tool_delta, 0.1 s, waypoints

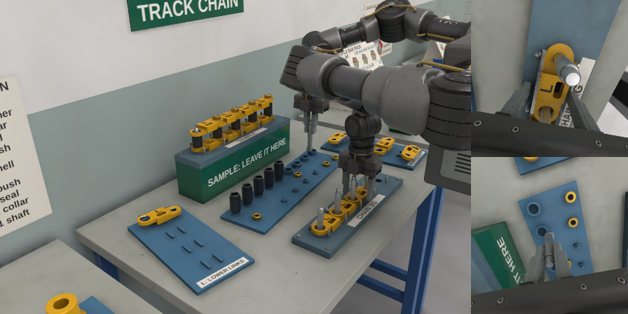R 234 531 1352, 0 100 1, 76 0 -65, 15. L 328 623 1072, 1 100 0, 76 0 -65, 62. Base. Camera 667, -2 42 91, 100 4 0

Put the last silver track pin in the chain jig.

R497621483500499500485 L477492408500499501500 B500500500
